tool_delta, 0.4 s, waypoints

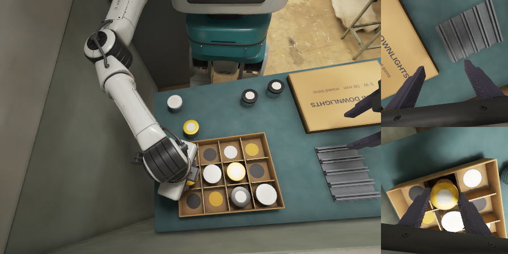R -86 549 60, 0 100 0, 34 0 94, 56. L 365 488 165, 0 100 0, -21 0 -98, 80. Base. Camera 1425, -13 92 37, 99 14 0

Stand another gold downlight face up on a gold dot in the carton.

R500500516500500500515 L500500500 B500500500
